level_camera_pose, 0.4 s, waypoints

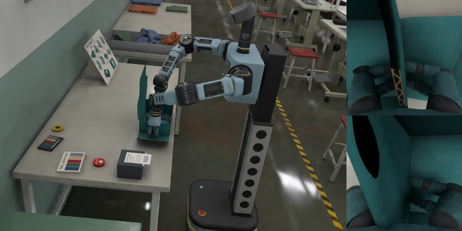R -3 1025 1872, 0 99 11, -7 11 -99, 16, tips 19 -16 107, 19 15 105, -19 16 105, -19 -15 106. L -20 1033 1624, -2 100 0, -7 0 -100, 0, tips 18 5 105, 19 -7 105, -19 -6 108, -19 6 108. Base. Camera 1807, 4 48 87, 100 -8 0
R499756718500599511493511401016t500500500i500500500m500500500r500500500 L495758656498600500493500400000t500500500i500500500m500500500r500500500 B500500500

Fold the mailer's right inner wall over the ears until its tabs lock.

R499755718501600505493505400001t500503497i500495497m500494497r500508496 L495760656498600500492500400001t500491493i500515485m500514490r500487492
